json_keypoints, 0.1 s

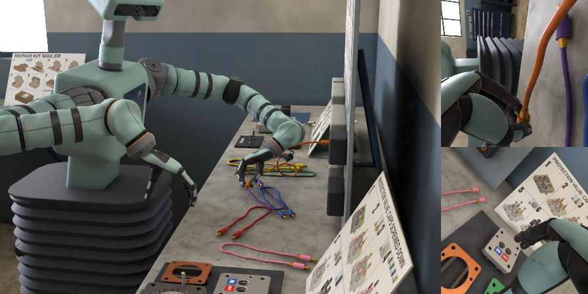R 320 -386 204, 0 0 -100, 100 0 0, 81, tips 13 -10 103, 18 89 104, 3 90 105. L 407 154 53, -13 -60 -79, 99 -9 -10, 9, tips 12 -29 104, 18 -51 105, 4 -49 105. Base. Camera 654 -1527 659, -18 94 -28, 98 19 -2
{"right": {"points": [320.0, -386.6, 324.5, 269.4, -386.4, 204.6, 370.0, -386.3, 204.3], "thumb": [12.6, -10.3, 103.3], "index": [17.8, 89.0, 104.3], "middle": [3.4, 89.6, 105.3]}, "left": {"points": [423.4, 226.0, 147.7, 421.6, 152.3, 51.9, 393.2, 154.9, 54.8], "thumb": [12.4, -28.9, 104.1], "index": [17.7, -50.9, 105.1], "middle": [3.7, -49.3, 105.3]}, "base": [0.0, 0.0, 0.000]}

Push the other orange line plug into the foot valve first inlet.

{"right": {"points": [319.6, -386.2, 324.7, 269.1, -386.2, 204.8, 369.7, -386.1, 204.6]}, "left": {"points": [417.6, 223.8, 187.7, 429.2, 150.2, 93.1, 409.5, 147.3, 95.1], "thumb": [14.4, -45.9, 98.1], "index": [16.7, -38.9, 101.0], "middle": [3.7, -42.3, 102.3]}, "base": [0.0, -0.1, 0.000]}
